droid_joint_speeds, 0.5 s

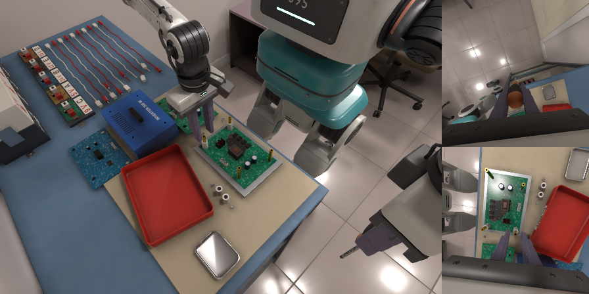R joints 98 23 -96 108 96 -85 -6, 393 -50 96, 0 0 -100, 100 0 0, 30. L joints 142 64 -125 102 114 -99 114, 406 363 253, 0 0 -100, 98 -18 0, 29. Torso joints 319. Base. Camera 615 302 614, -35 -45 -82, -74 67 -5

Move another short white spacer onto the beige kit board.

[-0.05, 0.00, -0.03, 0.00, -0.06, 0.04, 0.00, 0.77, 0.00, 0.00, 0.00, 0.00, 0.00, 0.00, 0.00, 1.00, 0.000, 0.000, 0.000, 0.000]
